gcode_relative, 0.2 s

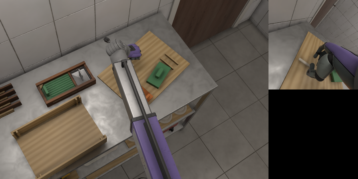R 616 -535 52, 0 0 -100, -28 -96 0, 6, tips 18 30 104, 18 66 105, 6 37 87, -9 32 78, -18 32 70. Base. Camera 217 179 1411, 18 -39 -90, -80 -60 9

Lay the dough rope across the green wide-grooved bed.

G91 G1 X-0.1 Y-0.1 Z-6.0 A0.0 B0.0 C0.0 S6.1
